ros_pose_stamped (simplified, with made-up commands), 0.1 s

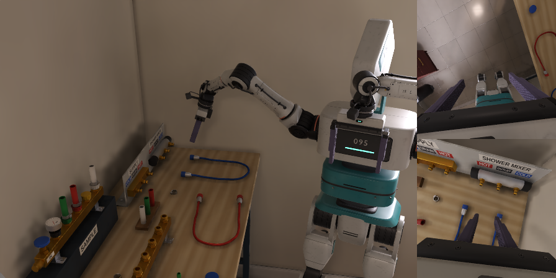R 30 -764 155, 15 -30 -94, -92 -39 -2, 46. L 372 18 369, 0 0 -100, 0 -100 0, 128. Camera 1586 178 1010, -79 -44 -43, -47 88 -3
right_pose: {position: {x: 0.0304, y: -0.7635, z: 0.1554}, orientation: {x: 0.822, y: -0.544, z: 0.144, w: 0.084}}
right_gripper: {position: 0.0456}
left_pose: {position: {x: 0.3722, y: 0.0183, z: 0.3687}, orientation: {x: 1.000, y: 0.000, z: 0.000, w: 0.001}}
left_gripper: {position: 0.1280}

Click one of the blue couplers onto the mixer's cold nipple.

right_pose: {position: {x: -0.0051, y: -0.7900, z: 0.1383}, orientation: {x: 0.795, y: -0.575, z: 0.155, w: 0.111}}
left_pose: {position: {x: 0.3721, y: 0.0185, z: 0.3684}, orientation: {x: 1.000, y: 0.000, z: 0.000, w: 0.000}}
